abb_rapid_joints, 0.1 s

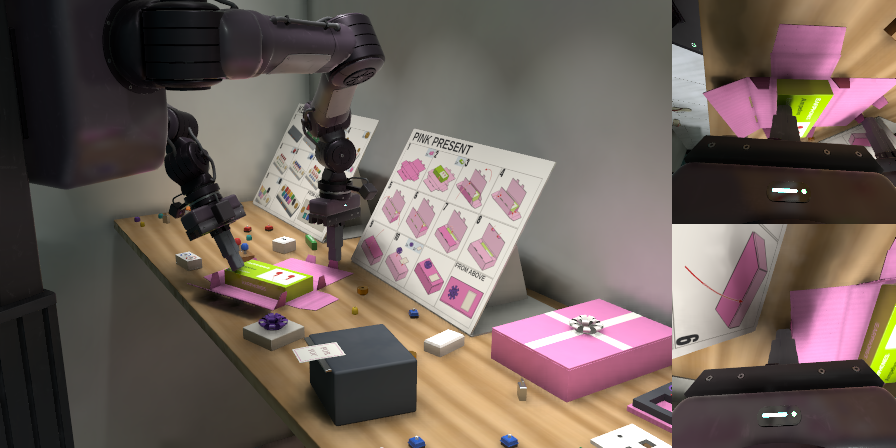R joints 89 12 -121 63 -62 14 58, 557 -103 805, -4 0 -100, -100 5 4, 0. L joints 87 33 -121 115 -31 -11 65, 366 -10 826, 5 -48 -87, 99 -8 10, 0. Torso joints 738. Base. Camera -580 -913 1265, 79 56 -27, 57 -82 -2
T_ROB_R: MoveAbsJ [88.5,11.9,-121.0,63.4,-61.9,13.8,57.9], vmax, fine, tool0;
T_ROB_R: g_MoveTo 0.0;
T_ROB_L: MoveAbsJ [86.9,33.4,-121.3,115.1,-31.0,-11.3,65.2], vmax, fine, tool0;
T_ROB_L: g_MoveTo 0.0;
Set_torso [737.5];
Set_base [0.0,0.0,0.0];

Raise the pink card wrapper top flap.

T_ROB_R: MoveAbsJ [89.4,14.3,-120.7,69.5,-60.7,9.7,61.0], vmax, fine, tool0;
T_ROB_R: g_MoveTo 0.5;
T_ROB_L: MoveAbsJ [86.3,33.0,-121.5,114.4,-30.8,-11.5,65.1], vmax, fine, tool0;
Set_torso [736.6];
Set_base [0.0,0.1,0.0];
